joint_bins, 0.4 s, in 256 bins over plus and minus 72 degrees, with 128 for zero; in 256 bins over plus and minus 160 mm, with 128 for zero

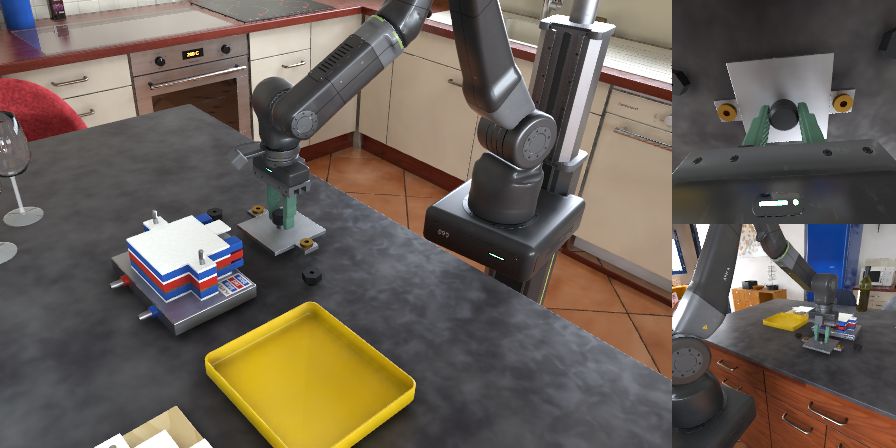R joints 21 39 86 0 55 -13, 503 -240 49, 0 0 -100, -14 -99 0, 34. Torso joints 529. Base. Camera 1164 431 628, -66 -54 -53, -65 76 4

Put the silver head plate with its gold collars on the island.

128 132 130 128 123 127 117 128 128 128 128
